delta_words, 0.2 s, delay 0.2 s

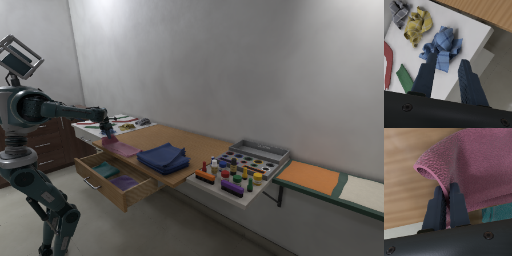R -670 522 1518, 11 99 3, 75 -6 -66, 7. L -919 400 1659, 67 58 47, -19 74 -65, 29. Base. Camera 1403, 0 29 96, 100 1 0

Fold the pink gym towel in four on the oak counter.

R right 27 up 34 near 22 tipaway 3 tipleft 2 close 1 L right 0 B500500500
